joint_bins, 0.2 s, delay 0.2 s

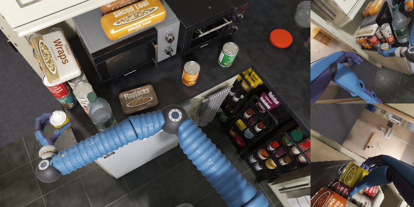R joints 104 -5 -90 84 22 -98 15, 809 239 1013, 61 -70 -36, 75 66 -1, 69, tips 15 0 145, 23 84 142, 6 84 142, -10 84 138. L joints 122 64 -71 87 101 -93 -1, 700 497 1266, 0 0 -100, -87 50 0, 116, tips 15 27 139, 23 -111 142, 6 -111 142, -10 -112 137. Torso joints 228. Camera 303 64 1977, 36 -20 -91, -48 -88 0

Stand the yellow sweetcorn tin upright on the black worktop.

131 130 132 139 131 118 127 118 128 128 128 128 128 128 128 128 128 128 128 128 128 128 128 128 128 128 128 255 128 128 128 128 128 128 128 128 128 128 128 128 128
